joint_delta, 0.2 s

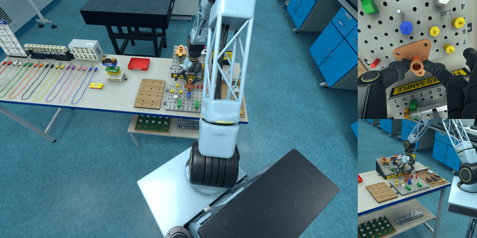R joints 40 39 10 107 -7 33 -56, 613 -338 106, 4 2 -100, 87 49 5, 19, tips 0 -24 175, 30 95 176, 0 19 177, -30 97 175. Torso joints 625. Camera -2 165 876, 44 -29 -85, -55 -83 0

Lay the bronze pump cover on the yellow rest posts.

R448503499493500502541485t500520492i500500500m500470486r500498501
